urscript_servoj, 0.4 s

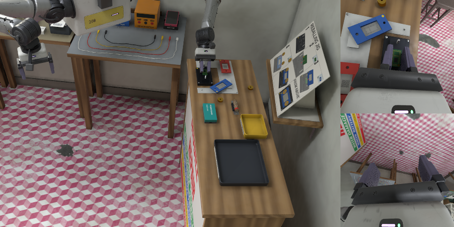R joints -18 111 30 109 113 -91 -138, 416 -445 299, 4 2 -100, -24 -97 -3, 94. L joints 83 75 -108 119 -135 22 38, 508 316 54, 66 -42 -62, -54 -84 0, 23. Torso joints 314. Base. Camera 1622 -723 1262, -56 43 -71, 56 83 5
servoj([-0.3084, 1.9398, 0.5213, 1.9066, 1.9665, -1.5853, -2.4044]) # right
rq_move(0) # right
servoj([1.4526, 1.3060, -1.8878, 2.0702, -2.3629, 0.3759, 0.6703]) # left
rq_move(193) # left
set_torso([0.314])
set_base([0.000, 0.000, 0.0000])

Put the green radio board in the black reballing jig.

servoj([1.4188, 1.3023, -1.8689, 2.0684, -2.4123, 0.3777, 0.7131]) # left
rq_move(220) # left
set_base([0.000, 0.000, 0.0003])
